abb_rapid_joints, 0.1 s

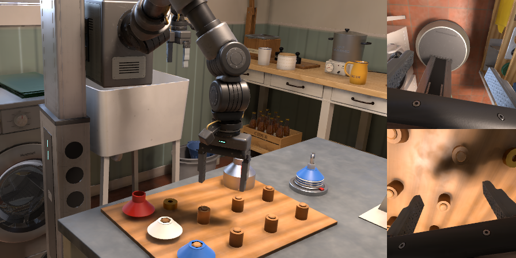R joints 32 127 -95 108 -30 16 42, 50 -708 104, 0 0 -100, -59 81 0, 91. L joints 121 -3 -89 124 -71 25 -139, 316 -17 263, 0 0 -100, 0 -100 0, 110. Torso joints 716. Base. Camera -537 -1473 536, 52 80 -30, 85 -53 6
T_ROB_R: MoveAbsJ [32.4,127.3,-94.7,107.7,-29.8,15.6,41.8], vmax, fine, tool0;
T_ROB_R: g_MoveTo 90.9;
T_ROB_L: MoveAbsJ [121.0,-3.0,-88.6,123.8,-71.2,25.2,-138.6], vmax, fine, tool0;
T_ROB_L: g_MoveTo 110.0;
Set_torso [715.7];
Set_base [0.0,0.0,0.0];

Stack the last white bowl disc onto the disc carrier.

T_ROB_R: MoveAbsJ [36.6,129.6,-107.4,104.0,-23.8,18.0,34.1], vmax, fine, tool0;
T_ROB_L: MoveAbsJ [121.1,-3.1,-88.6,123.7,-71.2,25.2,-138.6], vmax, fine, tool0;
Set_base [0.0,0.2,0.0];
